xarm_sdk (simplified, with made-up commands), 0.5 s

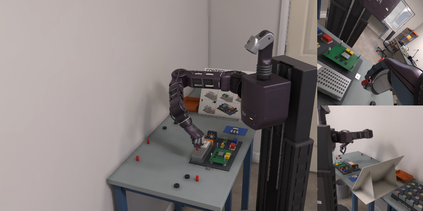R 346 -77 117, 1 -1 -100, -59 80 -1, 6, tips 12 29 105, 20 49 105, 4 47 105, -9 35 47, -18 35 43. Base. Camera 975 1242 992, -29 -86 -41, -94 34 -5
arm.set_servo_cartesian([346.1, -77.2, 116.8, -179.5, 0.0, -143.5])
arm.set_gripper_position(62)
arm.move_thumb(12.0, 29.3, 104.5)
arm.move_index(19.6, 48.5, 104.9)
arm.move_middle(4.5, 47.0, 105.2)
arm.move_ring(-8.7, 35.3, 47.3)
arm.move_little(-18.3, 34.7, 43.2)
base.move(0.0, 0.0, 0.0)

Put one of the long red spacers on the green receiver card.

arm.set_servo_cartesian([232.0, -22.8, 116.2, -180.0, -0.3, -107.6])
arm.set_gripper_position(0)
arm.move_thumb(12.0, 37.7, 102.2)
arm.move_index(18.8, 44.1, 103.3)
arm.move_middle(4.4, 42.6, 103.3)
arm.move_ring(-8.9, 35.2, 47.4)
arm.move_little(-17.8, 34.0, 43.9)
base.move(0.1, -0.1, 0.0)
